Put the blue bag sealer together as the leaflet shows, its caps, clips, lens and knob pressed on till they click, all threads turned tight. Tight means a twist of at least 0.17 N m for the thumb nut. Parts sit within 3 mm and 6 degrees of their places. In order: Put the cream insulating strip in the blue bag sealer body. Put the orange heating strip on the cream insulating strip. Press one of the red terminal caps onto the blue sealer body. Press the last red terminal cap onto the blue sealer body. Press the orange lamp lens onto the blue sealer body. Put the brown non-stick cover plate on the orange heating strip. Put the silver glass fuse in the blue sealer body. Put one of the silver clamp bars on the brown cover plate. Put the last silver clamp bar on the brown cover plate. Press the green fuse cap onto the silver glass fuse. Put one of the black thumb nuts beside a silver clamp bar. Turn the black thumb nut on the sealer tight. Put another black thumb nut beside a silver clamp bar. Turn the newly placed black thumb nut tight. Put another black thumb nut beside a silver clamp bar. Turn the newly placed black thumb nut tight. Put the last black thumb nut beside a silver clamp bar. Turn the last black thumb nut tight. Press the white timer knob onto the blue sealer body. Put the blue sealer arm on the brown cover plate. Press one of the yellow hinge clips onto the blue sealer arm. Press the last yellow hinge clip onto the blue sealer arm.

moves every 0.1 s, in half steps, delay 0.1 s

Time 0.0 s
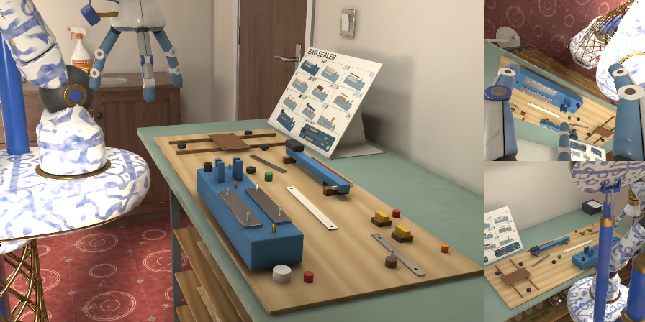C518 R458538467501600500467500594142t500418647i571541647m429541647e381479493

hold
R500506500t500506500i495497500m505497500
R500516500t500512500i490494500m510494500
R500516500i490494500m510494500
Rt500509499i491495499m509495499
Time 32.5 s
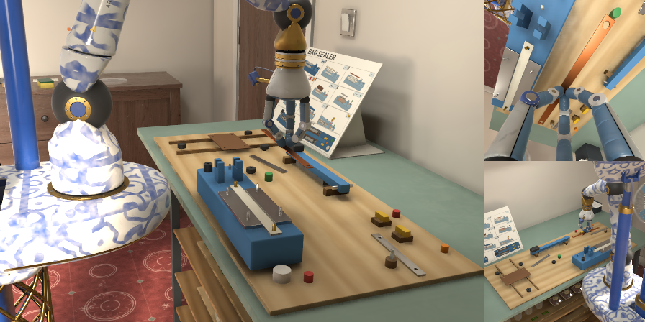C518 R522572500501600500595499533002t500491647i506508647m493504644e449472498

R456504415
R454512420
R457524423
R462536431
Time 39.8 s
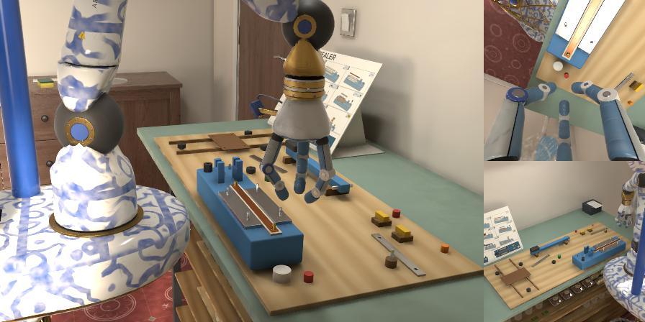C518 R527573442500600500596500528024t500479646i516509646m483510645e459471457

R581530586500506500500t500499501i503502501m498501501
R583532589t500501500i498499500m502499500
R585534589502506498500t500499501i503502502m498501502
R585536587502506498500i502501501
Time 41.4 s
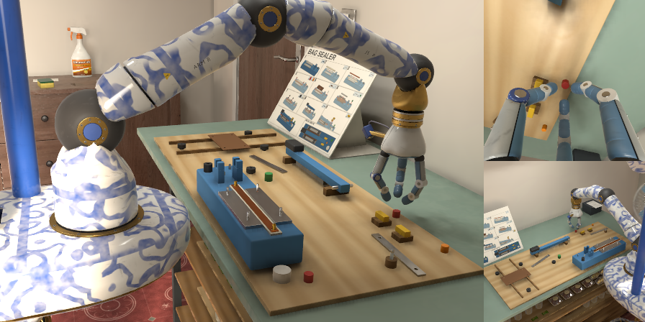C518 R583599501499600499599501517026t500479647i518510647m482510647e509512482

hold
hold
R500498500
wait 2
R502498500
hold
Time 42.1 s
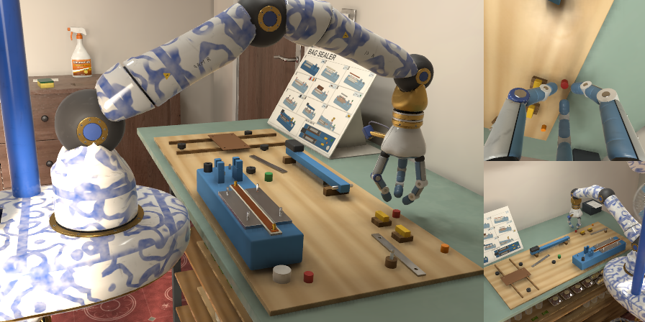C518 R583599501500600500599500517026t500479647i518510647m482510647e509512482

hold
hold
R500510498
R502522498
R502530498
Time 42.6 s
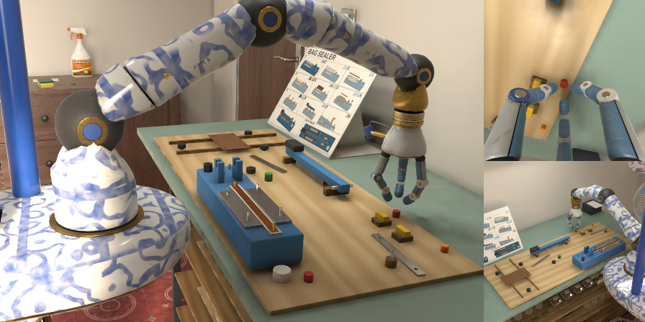C518 R584600500500600500599500517026t500479647i518510647m482510647e509513482

R502530500t500503500i498499500m503498500
R500524500t500505500i496498500m505497500
R500516500t500505500
R500508500t500505500i496497500m505497500
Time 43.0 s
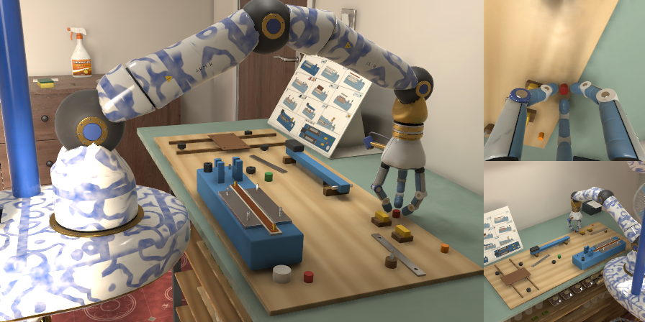C518 R584606500500600500599500517020t500482647i516509647m485509647e510515482

Rt500505500i496497500m505497500
Rt500505500i496497500m505497500
Rt500501500i499500500m502499499
Rt500504498i494497497m507496496
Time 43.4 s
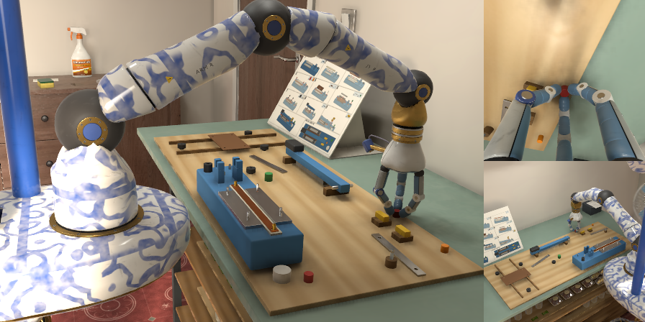C518 R584607500500600500599500517013t500486647i513507647m488507648e510515482

Rt500508495i489494493m512493492
Rt500511494i485492491m515491491
hold
Ri487493493m514492492
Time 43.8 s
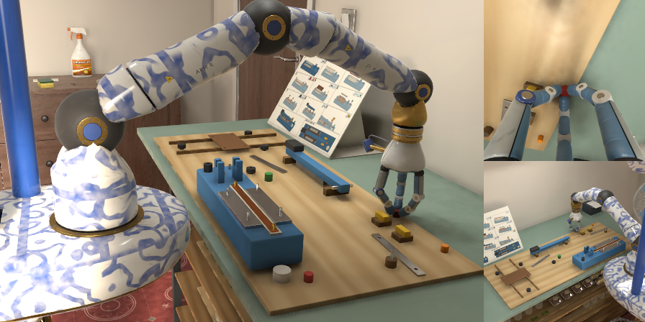C518 R584607500500600500599500517010t500487646i512507646m489506647e510515482

hold
hold
R498488498
R495470497
R480454485t500504498i493496496m507496496
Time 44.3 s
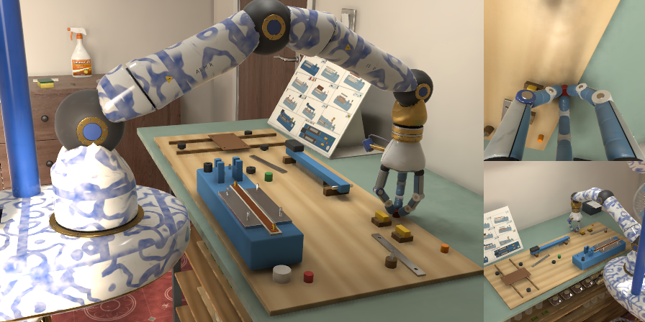C518 R584605500500600500599500517002t500491644i508505645m493504645e510513482

R464442471t500505497i492496495m508496495
R437442450t500506497i491495494m509495494
R416448435
R403458427
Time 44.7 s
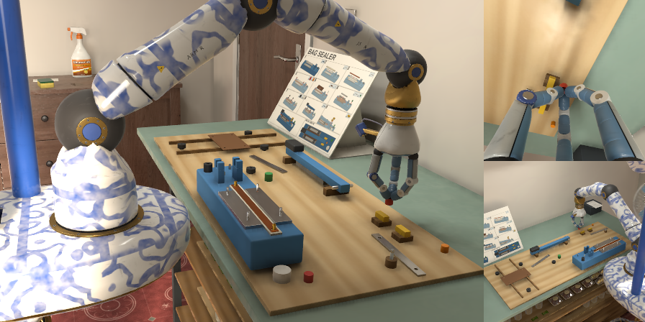C518 R574594493501600500599499516002t500490645i508505645m493504645e499496476

R399468425500500502500
R398476423
R398480421
R398482421
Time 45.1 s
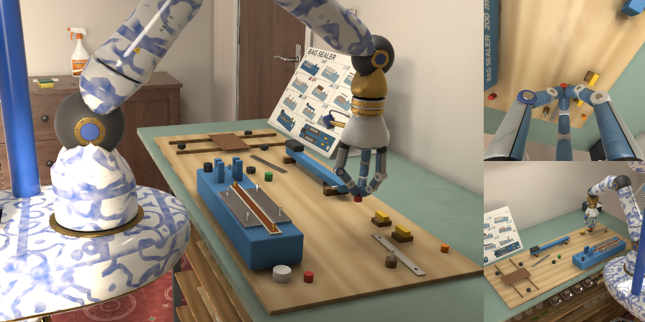C518 R554588477501600500599499516002t500490645i508505644m493503645e482481468

R398484423
R396486422498502502500
R398486423
R407490430
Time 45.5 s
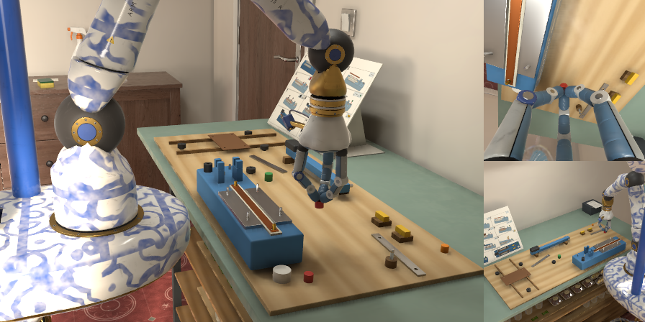C518 R532585461501600500599499515002t500490645i508505644m493503645e464473461

R421496440
R443502455
R464506471
R484506486
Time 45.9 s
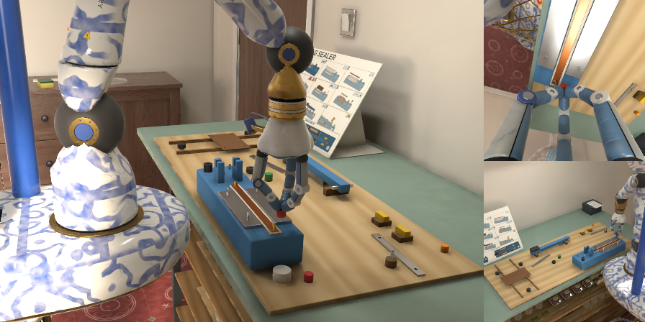C518 R517584450501600500599499515002t500490645i508505644m493503645e454470458

R495502497500500502500
R500500500500500502500
hold
hold
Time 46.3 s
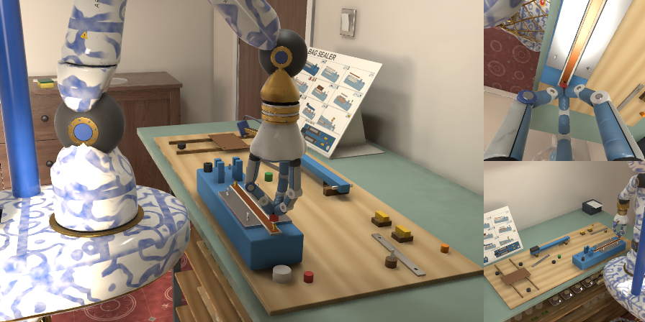C518 R516585449500600500599500515002t500490645i508505644m493503645e454470458

hold
R500506500
R502512498
R502514498
R500512500
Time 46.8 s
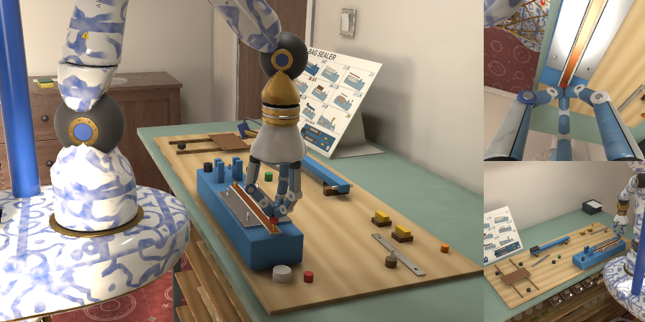C518 R516587449500600500599500515002t500490645i508505644m493503645e456470458

hold
hold
hold
hold
hold
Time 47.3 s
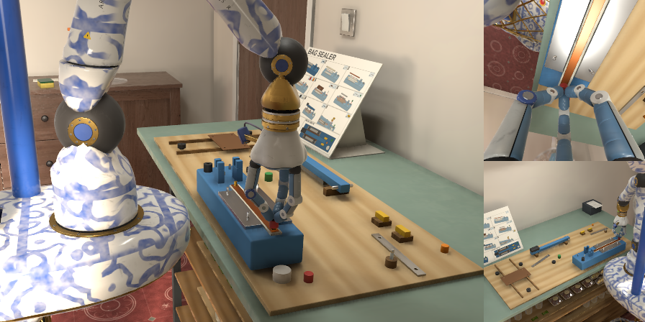C518 R516588449500600500599500515002t500490645i508505644m493503645e457471458

R500506500t500512493i485491490m515492489
R500510500t500514492i482489487m519490486
R500512500t500515491i481489486
R500512500
R500516500
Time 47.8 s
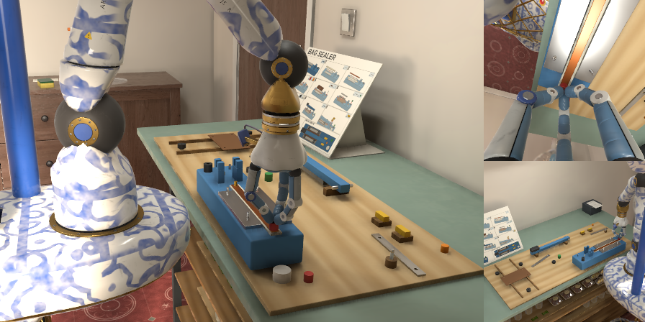C518 R516589449500600500599500515002t500490645i508505644m493504644e458471458

R500520500
hold
hold
R500512500
R500504500
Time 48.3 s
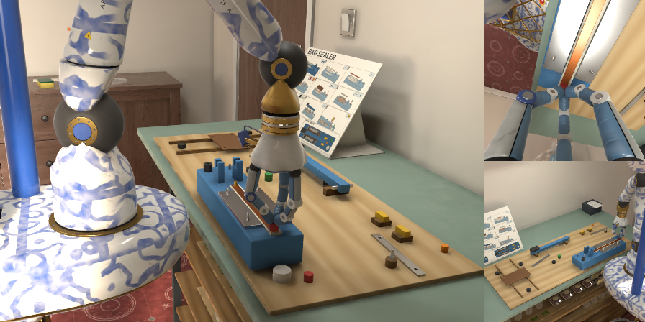C518 R516589449500600500599500515002t500490644i508505644m493504644e458471458

R500498500
R500492500
R500490500
hold
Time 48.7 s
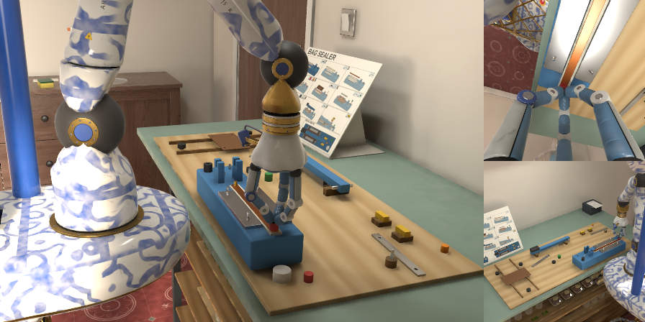C518 R516589449500600500599500515002t500490645i508505645m493504645e458471458

hold
R500494498t500512493i483490488m517491488
R500500498t500502498i495498496m505498496
Rt500491502i507505502m493505502
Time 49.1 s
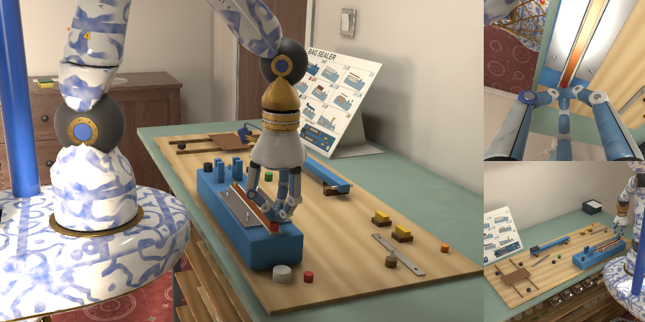C518 R516588449500600500599500515000t500492644i506503643m495502644e457471458

Rt500488503i511507504m488507503
Rm489507503
hold
hold
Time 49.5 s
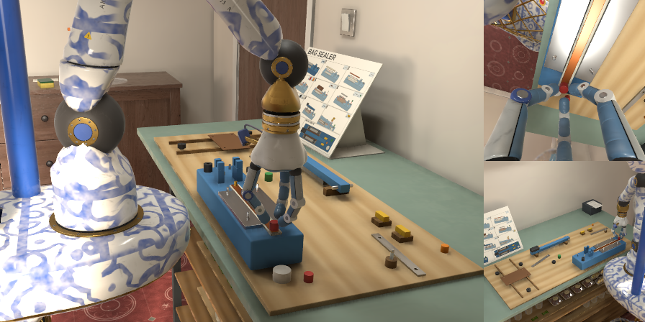C518 R516589449500600500599500515021t500481646i516509647m484509646e458471458

Ri501501500
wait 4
R500502500
hold
hold
hold
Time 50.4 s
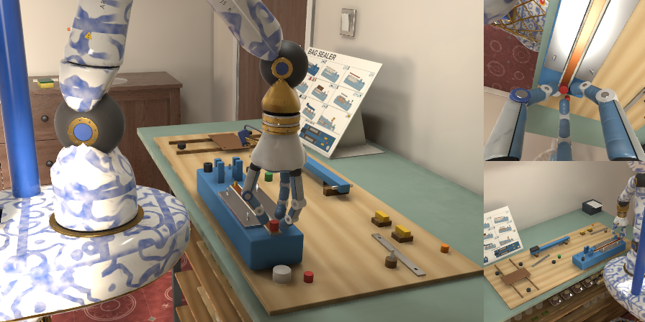C518 R516589449500600500599500515023t500480647i517510647m483510647e458471458

R502480498500498500500
R511466490500494500500
R537472464500480500500
R562494441500466500500
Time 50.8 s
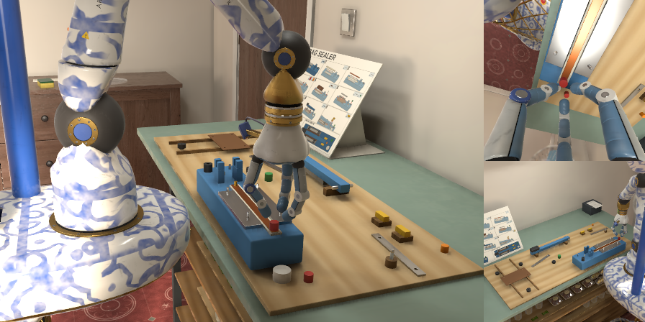C518 R519584446500600500598500522023t500480647i517510647m483510647e457471458

R566536438500464500500
R550572453500472500500
R529576474500484500500
R512558488
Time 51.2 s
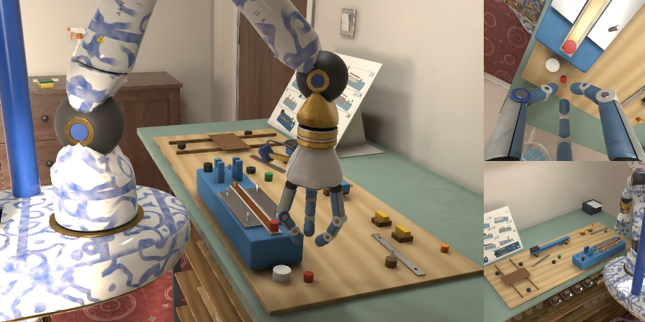C518 R530595436499600501591501541023t500480647i517510647m483510647e475477454

R500530498
hold
hold
hold
